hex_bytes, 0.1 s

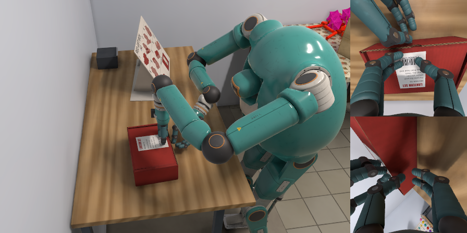R 5 861 922, -58 55 -60, 65 76 7, 13, tips 0 -15 145, 12 15 147, -12 15 146. L -48 824 912, -1 100 0, 7 0 -100, 25, tips 0 22 145, 12 -19 147, -12 -20 146. Base. Camera 915, 0 62 78, 100 0 0

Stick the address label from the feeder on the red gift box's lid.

7F78077F6800800800E528008008008008008008008008007FC7FE7F9800800800CE0800800800800800800800800800800800800
